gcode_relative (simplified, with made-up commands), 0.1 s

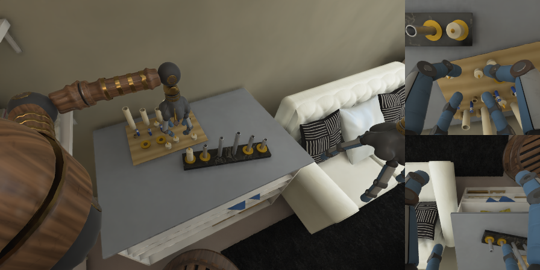R 584 -339 279, 2 -1 -100, 0 100 -1, 195, tips 0 -110 179, 109 0 179, 0 109 179, -109 0 179. L 599 353 163, 0 -1 -100, -97 23 0, 63, tips 0 42 179, 41 0 179, 0 -41 179, -41 0 179. Base. Head 22 50. Camera 108 29 805, 59 24 -77, 37 -93 0

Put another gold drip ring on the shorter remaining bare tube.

T1 G91 G1 X0.0 Y0.4 Z0.1
T2 G91 G1 X-7.0 Y22.0 Z-6.6 A0.0 B0.0 C0.0 S63.1
